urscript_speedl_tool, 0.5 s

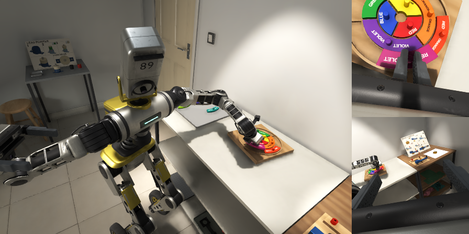R -321 335 356, 100 7 1, 2 -3 -100, 110. L 457 700 826, 54 77 35, 55 0 -83, 10. Base. Camera 786, 1 55 83, 100 -3 0

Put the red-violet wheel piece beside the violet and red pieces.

speedl(in_tool([0.000, 0.000, 0.000, 0.00, 0.00, 0.00]), a=5) # right
rq_move(0) # right
speedl(in_tool([-0.023, -0.001, 0.030, -0.01, 0.02, 0.00]), a=5) # left
rq_move(255) # left
set_base([0.000, 0.000, 0.000])
